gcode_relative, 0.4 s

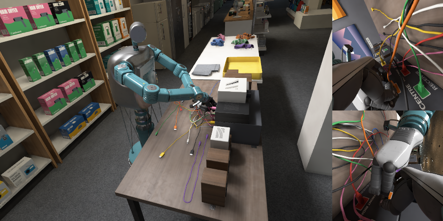R 665 -137 106, 62 -2 -79, -3 100 -5, 6, tips 19 32 107, 19 61 109, 7 45 63. L 639 -141 111, 94 -6 -34, 6 100 0, 5, tips 18 -31 106, 18 -58 108, 6 -44 74. Base. Camera 802 -1278 830, -34 78 -52, 94 33 -12

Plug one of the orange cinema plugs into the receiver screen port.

T1 G91 G1 X4.4 Y-0.5 Z-1.0 A0.0 B0.0 C0.0 S0.0
T2 G91 G1 X5.1 Y0.2 Z-0.1 A0.0 B0.0 C0.0 S0.0
T2 M100 (thumb) -0.1 -5.0 0.2
T2 M100 (index) 1.1 4.3 0.2
